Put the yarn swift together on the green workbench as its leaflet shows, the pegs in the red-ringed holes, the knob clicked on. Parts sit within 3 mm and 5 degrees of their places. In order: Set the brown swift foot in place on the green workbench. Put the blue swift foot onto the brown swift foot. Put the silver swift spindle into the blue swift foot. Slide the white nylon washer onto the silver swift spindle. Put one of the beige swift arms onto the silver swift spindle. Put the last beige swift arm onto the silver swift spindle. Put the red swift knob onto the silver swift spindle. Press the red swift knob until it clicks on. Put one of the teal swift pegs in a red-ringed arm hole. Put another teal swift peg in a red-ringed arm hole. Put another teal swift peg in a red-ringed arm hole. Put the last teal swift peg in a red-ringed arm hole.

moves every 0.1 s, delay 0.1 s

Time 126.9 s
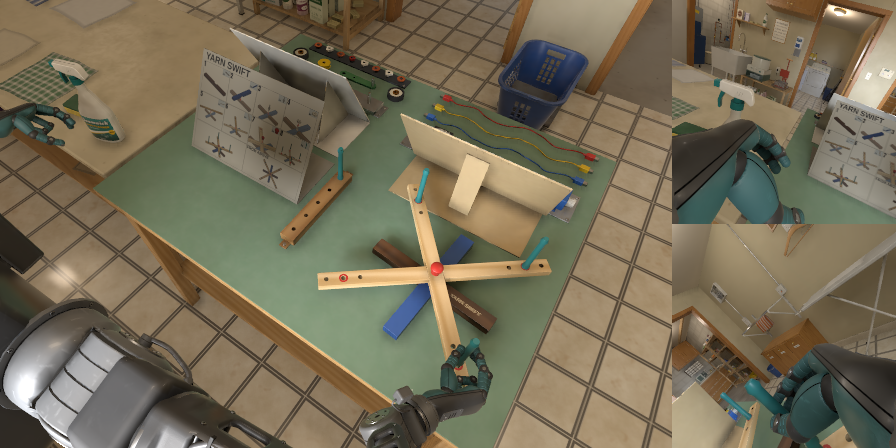C554 R559688317532524592594501467009t515534624i523558626m506558625r490543557e510600243 L327673449577563502502501400050t515486624i524420626m507420625r490460566e276671338

Rt501507498i500496499
R500502500t501509497
R501504500t501511497i499494499m500495498
R502506501500500499500i499494498
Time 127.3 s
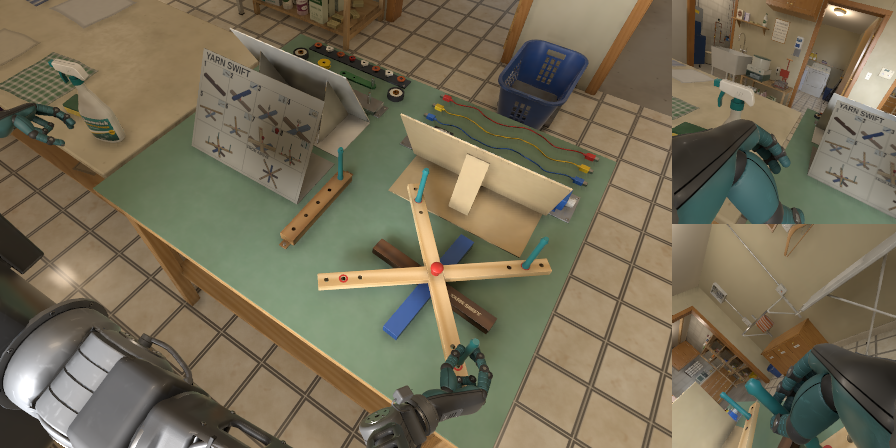C554 R559688317532524592594501467010t515533624i524558626m506558625r490543556e510601243 L327673449577563502502501400050t515486624i524420626m507420625r490460566e276671338

R502506501
R502505501t501509497i499495498
R501503500t501508498i499496499m499496499
hold
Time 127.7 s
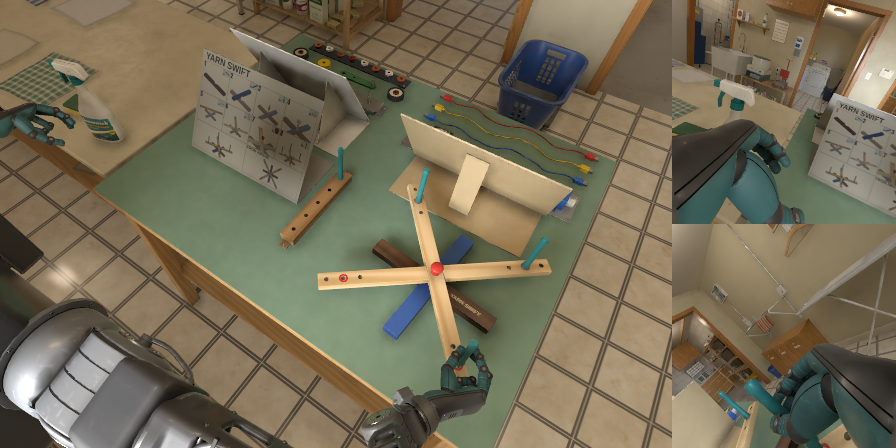C554 R560691318532524592594500467009t515533624i524557626m507558625r490543556e510603243 L327673449577563502502501400050t515486624i524420626m507420625r490460566e276671338

hold
Rt501507498m500497498r500500501
Rt501506499i499497499
Rm500498499r500499502
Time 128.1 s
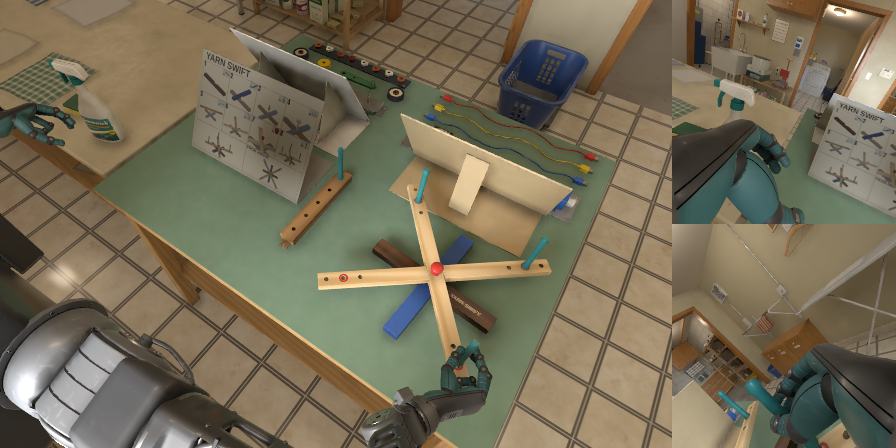C554 R560691318532524592594500467010t515533624i524558626m506558626r490543556e510604243 L327673449577563502502501400050t515486624i524420626m507420625r490460566e276671338

R500500500499500500500t500505499r500499502
Rr500499502
R501501500499500500500t500504499i500498499m500498499r500499502
R501502501498500500500t500503499r500499503
